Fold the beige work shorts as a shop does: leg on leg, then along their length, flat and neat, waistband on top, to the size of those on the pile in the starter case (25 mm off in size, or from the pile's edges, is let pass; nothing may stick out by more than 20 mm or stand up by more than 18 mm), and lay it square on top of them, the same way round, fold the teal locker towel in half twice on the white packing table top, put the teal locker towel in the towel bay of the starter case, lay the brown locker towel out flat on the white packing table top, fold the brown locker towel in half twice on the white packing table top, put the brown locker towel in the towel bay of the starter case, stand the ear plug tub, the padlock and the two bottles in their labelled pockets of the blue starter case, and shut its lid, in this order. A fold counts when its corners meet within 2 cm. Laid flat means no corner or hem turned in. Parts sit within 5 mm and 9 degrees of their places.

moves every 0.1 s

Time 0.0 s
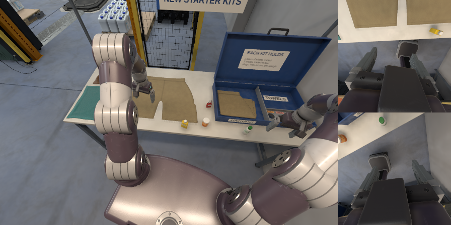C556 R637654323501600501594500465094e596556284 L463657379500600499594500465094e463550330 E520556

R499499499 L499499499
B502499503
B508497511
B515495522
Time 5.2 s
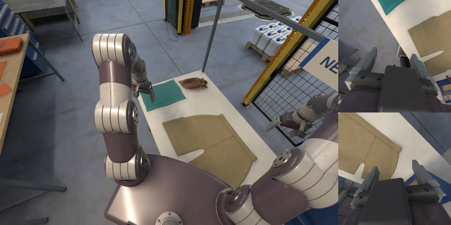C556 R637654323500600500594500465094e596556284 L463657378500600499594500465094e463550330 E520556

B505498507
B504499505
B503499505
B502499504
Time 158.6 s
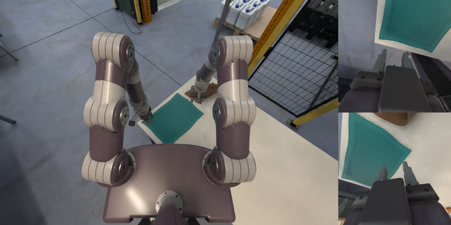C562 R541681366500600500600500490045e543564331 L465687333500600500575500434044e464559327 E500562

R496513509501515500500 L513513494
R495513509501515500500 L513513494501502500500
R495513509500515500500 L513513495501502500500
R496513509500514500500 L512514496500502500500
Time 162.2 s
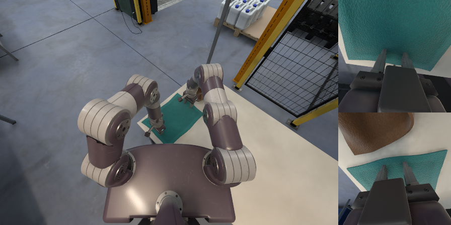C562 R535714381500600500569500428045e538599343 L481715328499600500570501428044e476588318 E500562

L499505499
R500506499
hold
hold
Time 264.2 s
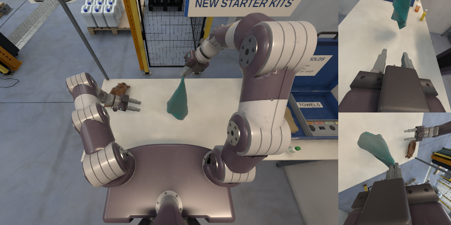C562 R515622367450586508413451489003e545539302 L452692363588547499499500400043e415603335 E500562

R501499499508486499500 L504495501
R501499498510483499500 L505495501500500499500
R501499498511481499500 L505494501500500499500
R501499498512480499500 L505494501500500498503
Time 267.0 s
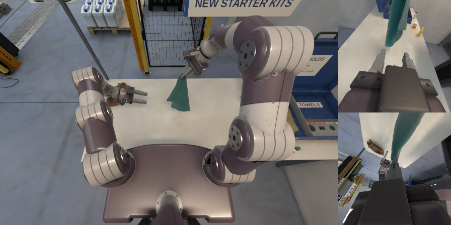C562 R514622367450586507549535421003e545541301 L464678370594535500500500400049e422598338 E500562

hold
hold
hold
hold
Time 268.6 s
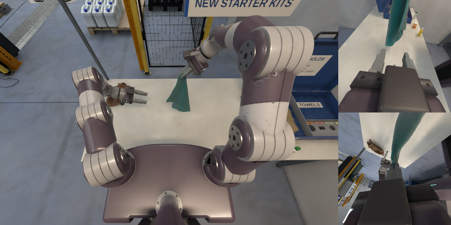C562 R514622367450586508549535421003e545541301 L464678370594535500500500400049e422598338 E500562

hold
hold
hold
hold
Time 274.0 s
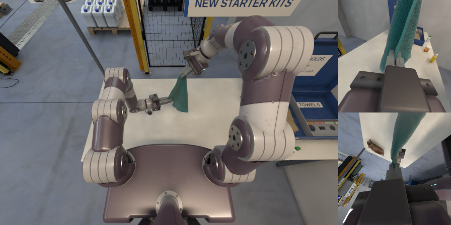C562 R514622367450586508549535420003e545541301 L503679369594514530531500405007e448603343 E500562

hold
hold
hold
hold
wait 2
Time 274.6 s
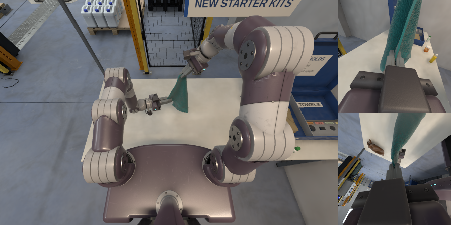C562 R514622367450586508549535421003e545541301 L503679369594514530531500405007e448603343 E500562

hold
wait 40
R501500497499502501500 L495498497500501501500
R501501496497505501500 L491498495499502503500
R501501495496506500500 L488497494499502504500
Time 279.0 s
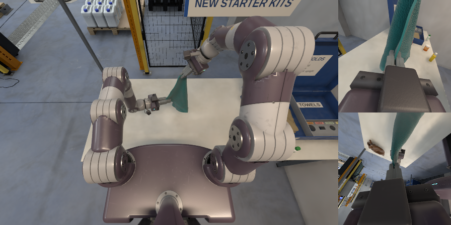C562 R515623366450586507546534418003e545540301 L501679368594516529529500404007e446601342 E500562

R501501494495507500500 L487497493499502504500
R501502493494508501500 L485496493499502504500
R502503492494509501500 L485496492498502504500
R502503491493510501500 L485495492498503505500
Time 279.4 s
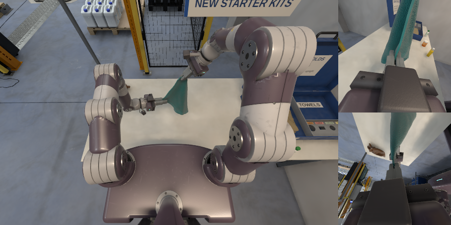C562 R515624364450586506535527410003e545540300 L494678365594522526527500404007e440596341 E500562

R502503491492511501500 L484494490498503505500
R502503490492511500500 L483493489498503505500
R502503489492511500500 L483493488498504506500
R502504487491512501500 L483493488498504506500
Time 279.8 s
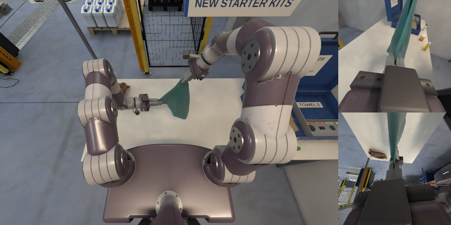C562 R516626360450586504520516403003e546540299 L487675361593531521522499403007e434589339 E500562

R503504487491513501500 L483493487498504506500
R503505486491513501500 L484492486498504507500
R503505485491513501500 L485491485498504507500
R503505484491513501500 L486490484498504507500
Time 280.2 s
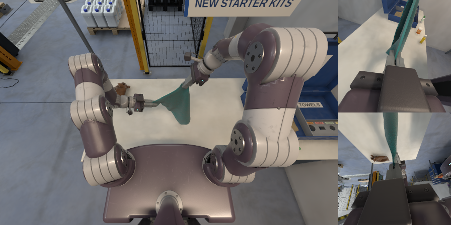C562 R517629355448586502500503400003e546539297 L480672355590540515517498402007e430580335 E500562

R503505484490513501500 L487490483497504507500
R503505483490513501500 L489490483497504507500
R503505483490514501500 L491489483498505507500
R504505482490514501500 L492489482498504507500
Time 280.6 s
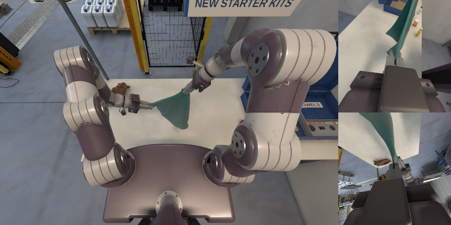C562 R518631348447585501479488403003e547538295 L475668348586550508512496401007e428571331 E500562

R504506481491513500500 L492489481499502508500
R503506481491513500500 L493488480499501508500
R503506480491513501500 L493487479499502508500
R504506479491513501500 L494487479499502508500
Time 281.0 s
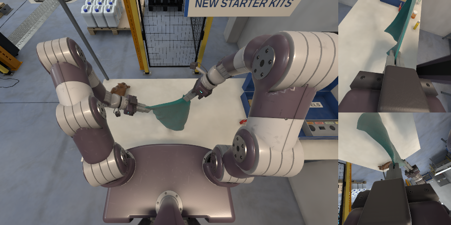C562 R519634340445584500461474412003e548537291 L471663340580560506510496401007e429560324 E500562

R503506478491513500500 L494486479499501508500
R503506477491512500500 L495485478499501507500
R503506477492512500500 L495485478499502507500
R503505478492511500500 L496486478499502507500
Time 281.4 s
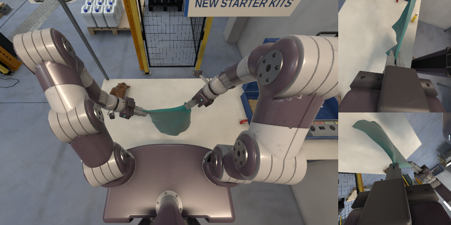C562 R520637331445583500445463425003e548536287 L468657331573568504509496401007e431549315 E500562

R503505478492511501500 L497486478499501507500
R503506479493511501500 L497486479499501507500
R503505479493510500500 L498487480499502506500
R503504480493509500500e501496497 L498487481499502505500e511484474
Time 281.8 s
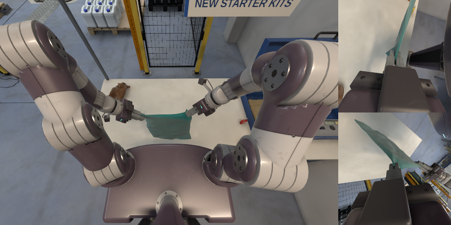C562 R521640322443582500434455439003e548535284 L467651322566575502508496400007e435540305 E500562

R503505481494508500500 L498487481499501505500e512485472
R502505483494508500500 L499488483499501505500
R502504483494507500500 L500489484499501505500
R502503485495506500500 L500490486499501504500
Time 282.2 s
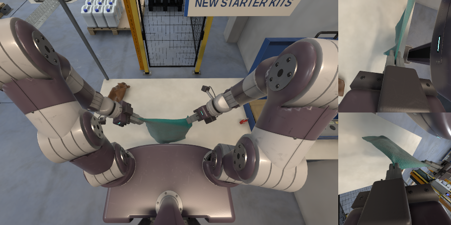C562 R521642315443582500428449452003e549534282 L466646315560580501507496400007e440534293 E500562

R502503488496506500500 L499492488499501503500
R502502493 L499495493
Le504500491
hold
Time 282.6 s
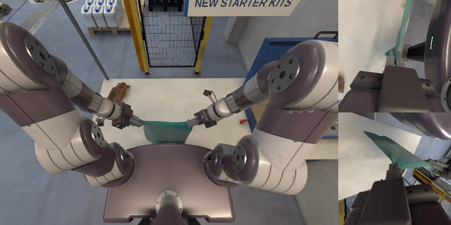C562 R522643312442582500426447458003e549534282 L466644312557582500507495400007e442532287 E500562

hold
R501499500
hold
hold
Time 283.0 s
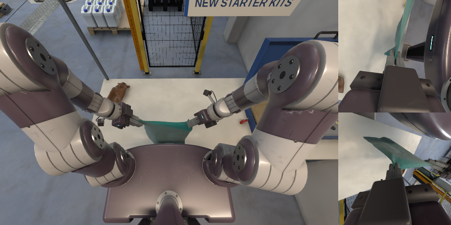C562 R522643311442582500426447458003e549534281 L466644312557582500507495400007e442532287 E500562

hold
hold
hold
hold
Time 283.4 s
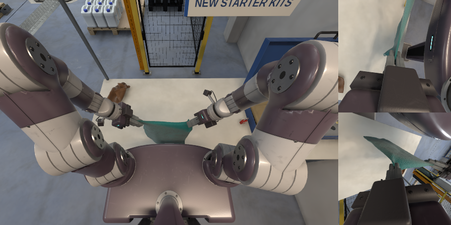C562 R522643311442582500426447458003e549534281 L466644312557582500507495400007e442532287 E500562

hold
hold
hold
hold
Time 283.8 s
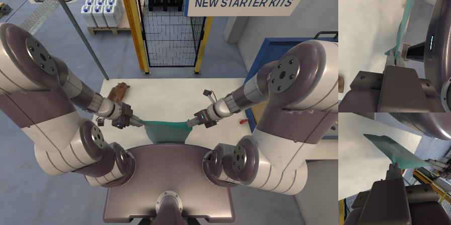C562 R522643311442582500426447458003e549534281 L466644312557582500507495400007e442532287 E500562

hold
hold
hold
hold
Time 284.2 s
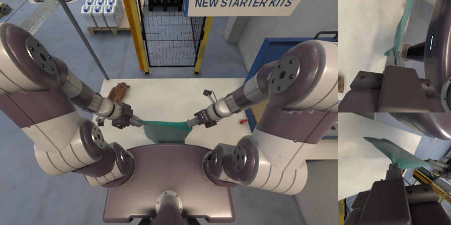C562 R522643311442582500426447458003e549534281 L466644312557582500507495400007e442532287 E500562

R501504506 L500502506
R501508513 L500506513500500501500
R502510518 L499509518
R502511520 L499511520501500502500
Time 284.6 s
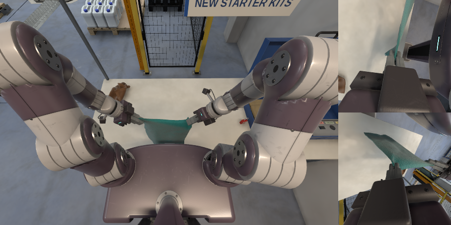C562 R522646316442582500426447458003e550536288 L466646316556583499506495400007e442534293 E500562

R501513521 L499513522
R501515523 L499514523500499502500
R501517524 L499516524500499502500
R501518525 L500517526
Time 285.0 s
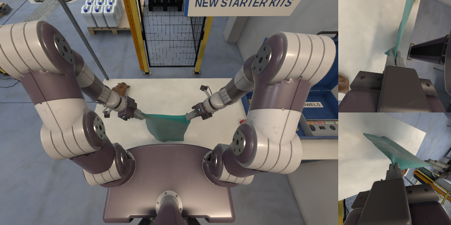C562 R522652326442582499426447458003e551542299 L466653326554584499507494400007e441539303 E500562

R501520527 L500519527501500502500
R501521527 L499521527
R501522528 L499522528501499502500
R501523528 L499522529501499502500
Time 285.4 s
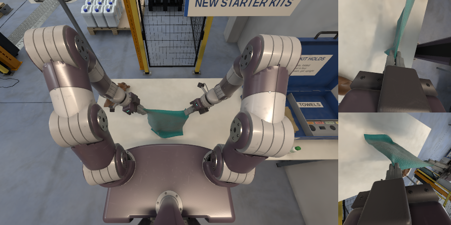C562 R522662337442582499426447458003e552551311 L466663338552586499507495400007e441548314 E500562

R501524528 L500523528501500502500
R501525528 L500524529501500502500
R501526529 L499525529
R501526529 L499525529501499501500
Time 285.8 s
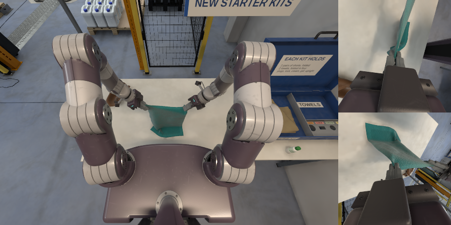C562 R522673350442582499426447458003e553563322 L466674350549587499507495400007e441559325 E500562

R501526528 L500525529501499502500
R501526528 L500525528
R501525528 L500525528
R500525527 L500525527501500501500
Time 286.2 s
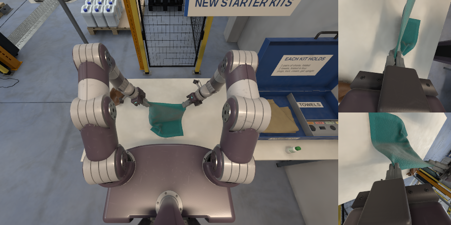C562 R522685362442581499426447458003e553576331 L466686362548588499507495400007e442572333 E500562

R500525526 L500524526
R501524525502501499500 L499523526
R501523524503501499500 L499522524
R500522523 L500522523
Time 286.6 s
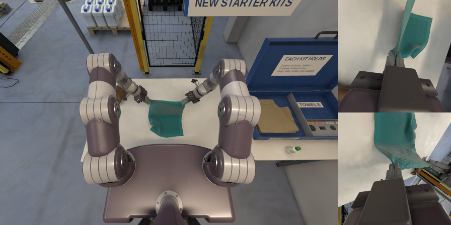C562 R522696373442582500426448458003e552589337 L466696373547588498506495400007e443585339 E500562

R500520521502500500500 L500520522
R501519519502500500500 L500519519501499500500
R501518517 L500517518
R501516516 L500515516
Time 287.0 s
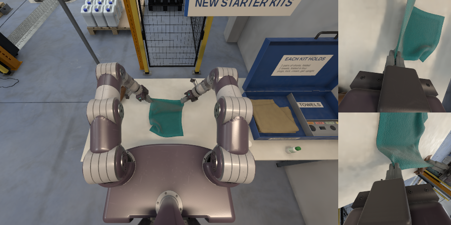C562 R522705382442582501426448457003e552602339 L466705382547588499507495400007e443597342 E500562

R501514515502500499500 L500513514
R500511512 L500511512
R500507506 L500506507
R501501501501501500500
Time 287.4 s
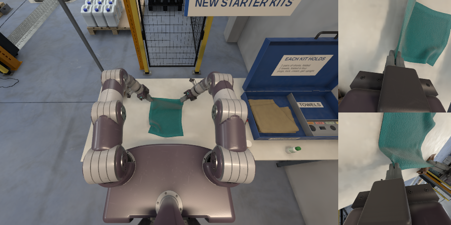C562 R522710387443582502426449456003e552609340 L466711387547588499507495400007e443606343 E500562

R501499499
hold
hold
hold
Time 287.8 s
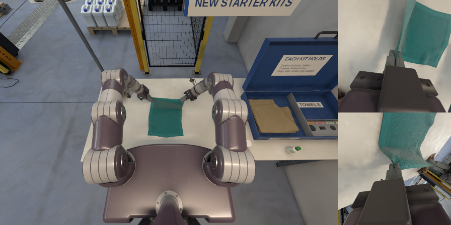C562 R522710387442582503426449457003e552609340 L466711387547588499507495400007e443606343 E500562

hold
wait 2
R501498499
Re500502500 Le500503498
Re500503500 L500498499e501504497
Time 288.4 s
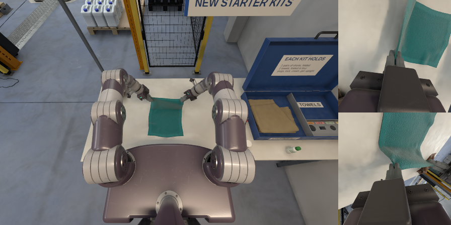C562 R522709387442582503426449457003e552609340 L466710387547588500507496400007e443606342 E500562

L500497499
Re500502501 Le501502499
hold
hold
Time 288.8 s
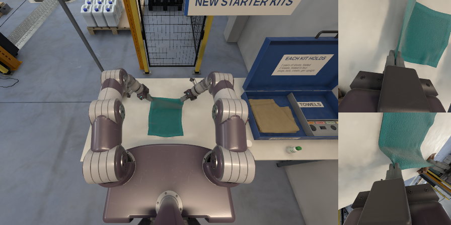C562 R522709387442582503426449457003e552608340 L466709387547588499507496400007e443605342 E500562

hold
hold
L500499499
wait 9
R500499498500500500500 L500499498
R500499497 L500499497 B501500500
R500499496 L500499496 B503500500
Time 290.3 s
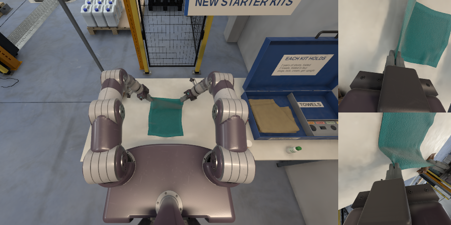C562 R522708387442581503426449457003e552608340 L466709387547588500507496400007e443605342 E500562

R501499494 L500499495 B505500500
R501499493 L500499493 B507500500
R501499492 L500499491 B508500500
R501499489 L500499489 B509500500
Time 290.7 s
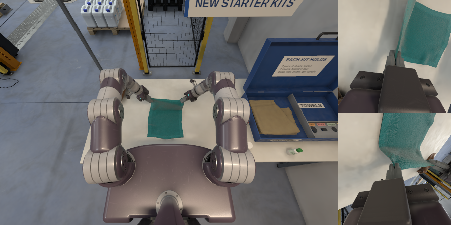C562 R522709384442581503426449457003e552606339 L466710383547588500507496400007e443603341 E500562

R500499487 L500498488 B511500500
R500498486 L500498487 B513500500
R501499486 L500499486 B513500500
R501499486 L501499485 B514500500
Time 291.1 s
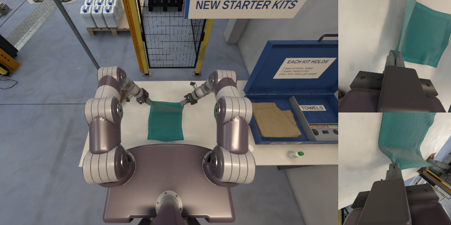C562 R522709378442581503426449457003e553603338 L466709378547588500507496400007e443600340 E500562

R500499483 L500499484 B515500500
R500499482 L500498484 B516500500
R501499483 L500499482 B516500500
R501499483 L500499482 B516500501
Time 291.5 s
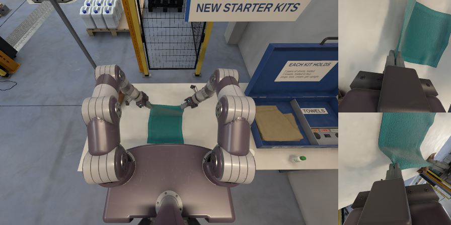C562 R522709371442581503426449457003e553600337 L466709371547588500507496400007e442596339 E500562

R500499482 L500499483 B516500501
R500499483 L500499483 B516500500
R500499484 L500499483 B516500500
R500499483 L500499484 B515500500
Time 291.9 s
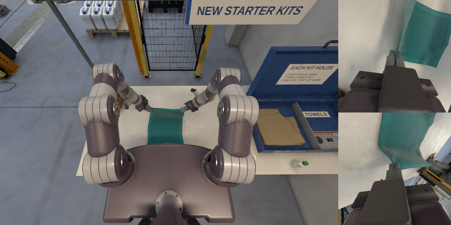C562 R522708364442582503426449457003e553598335 L466709364547588500507496400007e442594337 E500562

R500499484 L500499485 B514500500
R501499486 L500499486 B513500500
R501499487 L500499487 B512500500
R500499488 L500499487 B511500500
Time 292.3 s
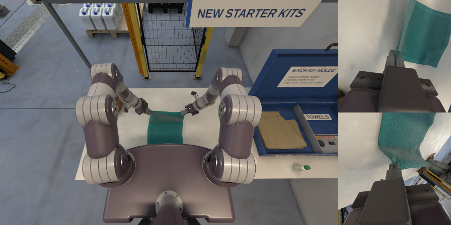C562 R522709358442581503426449457003e553596334 L466709359547588500507496400007e441592336 E500562

R500499489 L500499490 B510500500
R500499491 L500499491 B508500500
R500499493 L500499492 B506500500
R501499494 L500498494 B505500500
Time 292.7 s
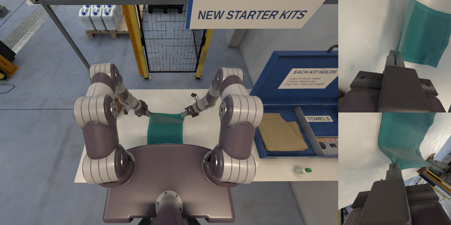C562 R522709355442582503426449457003e553595333 L466709355547588500507496400007e441591335 E500562

R501499495 L500498496
B501500500
hold
hold
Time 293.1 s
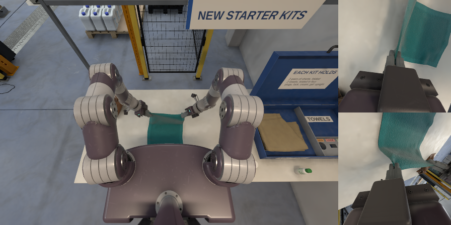C562 R522709355442581503426449457003e554595333 L466709355547588500507496400007e441591336 E500562

hold
R500504504 L500504504499500500500
R500509509499500499500 L500509509498500501500
R501513513499500498500 L500512513498500501500
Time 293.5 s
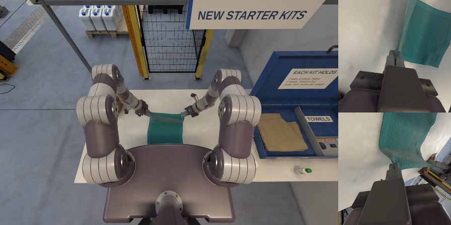C562 R522711358443582502425449458003e553597335 L466712358546589498507493400007e442594337 E500562

R501514516499500498500 L501514516498500501500
R501516517499500498500 L501516518498500502500
R501517519499500497500 L500517519497500502500
R500518521500500497500 L500517520497500502500
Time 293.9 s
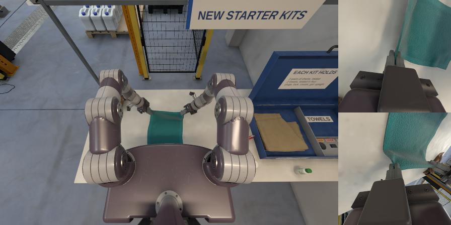C562 R522719365445584500424450459003e552606337 L466720365544590493507489401007e443603340 E500562

R500519522501500497500 L500518521497500502500
R501518521501500497500 L500518522496500502500
R501516521501500497500 L501516522496500502500
R500514520 L501514521497500503500
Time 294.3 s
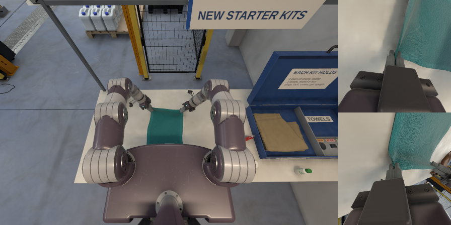C562 R522727374448585499422452458003e551616339 L466727375541590487507483402007e445617341 E500562

R500512519501500498500 L500512519497500503500
R500510516501500498500 L500510515498500502500
R500508513501500498500 L500507512499499502500
R500504507 L500503507
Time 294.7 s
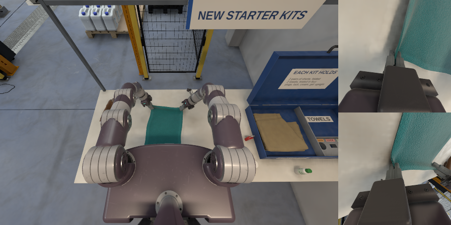C562 R522731381450586500421454458003e549625339 L466732382538591484508479402007e447632339 E500562

L501500501500500501500
hold
L500499498
hold
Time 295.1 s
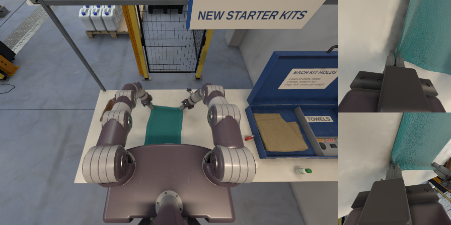C562 R522731381450587500421455458003e549626339 L466732382537591483507479402007e447634339 E500562

R500499500500500500517 L500499499500500500521
R500498500 L500498500
R501496499500500500508 L500496500500500499518
R503494500 L498493502
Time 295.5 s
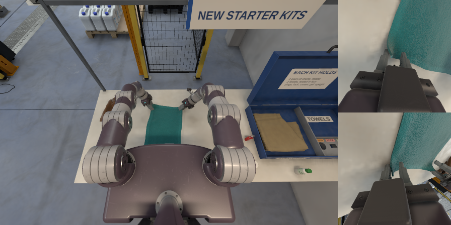C562 R522730382450586500421454458026e549626339 L466731383538591483507479402034e447635338 E500562

R506490501500500500508 L495489503500500500506
R510483501 L492483503
R511479500 L491478503
R507485500 L495484501
